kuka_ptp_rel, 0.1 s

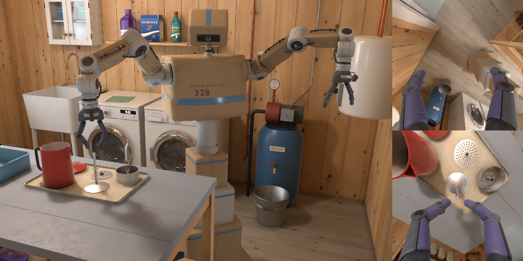R joints 130 21 118 83 50 41 70, 330 -600 188, 0 0 -100, 0 100 0, 25, tips 0 -22 146, 0 20 147. L joints 129 9 124 54 84 53 -53, 448 452 296, 0 0 -100, 0 -100 0, 126, tips 0 75 146, 0 -74 147. Torso joints 586. Camera 1674 -678 649, -89 33 -30, 35 94 1

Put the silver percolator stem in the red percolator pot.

R: PTP_REL {A1 -1.32, A2 0.36, A3 0.65, A4 -0.02, A5 -0.37, A6 -1.24, A7 -0.13}
R: GRIP(26.1)
